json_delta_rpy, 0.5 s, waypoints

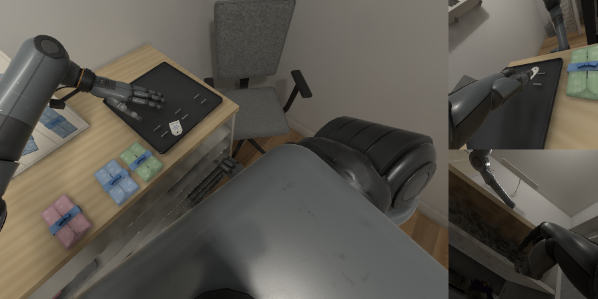R 322 -180 700, 95 25 -20, 19 5 98, 13, tips 16 26 123, 25 67 125, 6 44 75, -13 40 67. L 579 -15 910, 1 -7 -100, 48 87 -6, 47, tips 71 -87 87, 34 -146 92, 6 -156 97, -22 -146 95. Base. Camera 100 -39 1349, 36 -27 -89, -61 -79 0

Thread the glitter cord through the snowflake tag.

{"right": {"position": {"x": 48.2, "y": 8.2, "z": -7.7}, "grip": 0.14, "thumb": {"thumb_x": 0.1, "thumb_y": -0.3, "thumb_z": 0.1}, "index": {"index_x": -0.3, "index_y": 0.3, "index_z": 0.0}, "middle": {"middle_x": 0.0, "middle_y": -0.2, "middle_z": 0.3}, "ring": {"ring_x": 0.0, "ring_y": 0.1, "ring_z": 0.0}}, "left": {"position": {"x": 0.0, "y": 0.2, "z": 0.3}, "grip": 0.50, "index": {"index_x": 0.0, "index_y": 0.1, "index_z": 0.1}, "middle": {"middle_x": 0.0, "middle_y": 0.0, "middle_z": -0.1}, "ring": {"ring_x": -0.2, "ring_y": -1.6, "ring_z": -1.4}}}
